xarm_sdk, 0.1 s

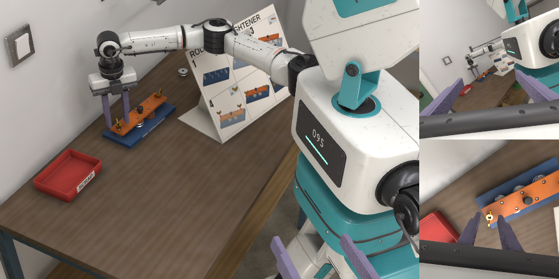R 472 -582 79, 0 0 -100, -100 -4 0, 42. L 287 242 347, -8 -99 -7, -97 9 -23, 128. Base. Camera 701 837 1157, -27 -73 -63, -94 34 0
right.set_servo_cartesian([471.7, -582.4, 78.5, 179.9, 0.0, -88.0])
right.set_gripper_position(277)
left.set_servo_cartesian([287.4, 242.5, 347.2, -106.9, -76.3, -167.9])
left.set_gripper_position(850)
base.move(0.0, 0.0, 0.0)

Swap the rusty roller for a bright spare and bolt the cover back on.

right.set_servo_cartesian([471.2, -581.6, 72.5, 179.9, 0.0, -87.5])
right.set_gripper_position(184)
left.set_servo_cartesian([287.4, 242.4, 347.2, -107.1, -76.3, -167.9])
